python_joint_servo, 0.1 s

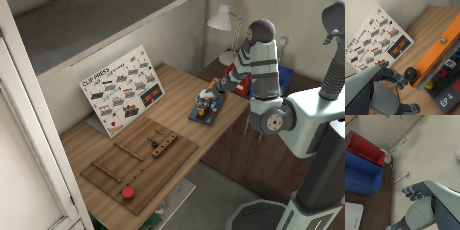R joints 171 67 44 117 79 -12 -45, 427 -350 317, 0 0 -100, 100 0 0, 81, tips 13 -10 103, 18 89 104, 3 90 105, -11 90 102. L joints 151 -3 2 138 26 11 50, 413 289 134, 1 -1 -100, -69 -73 0, 39, tips 13 -13 105, 20 -63 105, 5 -65 105, -9 -34 55. Torso joints 754. Base. Camera -574 758 1091, 70 -21 -69, -30 -95 0
right.servo_j([2.979, 1.170, 0.774, 2.046, 1.378, -0.207, -0.790])
right.gripper.move(0.081)
right.move_thumb(0.013, -0.010, 0.103)
right.move_index(0.018, 0.089, 0.104)
right.move_middle(0.003, 0.090, 0.105)
right.move_ring(-0.011, 0.090, 0.102)
left.servo_j([2.642, -0.054, 0.038, 2.403, 0.455, 0.197, 0.872])
left.gripper.move(0.039)
left.move_thumb(0.013, -0.013, 0.105)
left.move_index(0.020, -0.063, 0.105)
left.move_middle(0.005, -0.065, 0.105)
left.move_ring(-0.009, -0.034, 0.055)
torso.move(0.754)
base.move(0.000, 0.000, 0.000)

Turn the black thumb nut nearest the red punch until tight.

right.servo_j([2.983, 1.177, 0.772, 2.045, 1.382, -0.206, -0.796])
left.servo_j([2.654, -0.083, 0.068, 2.431, 0.463, 0.191, 0.919])
left.gripper.move(0.042)
left.move_index(0.020, -0.067, 0.105)
left.move_middle(0.005, -0.066, 0.105)
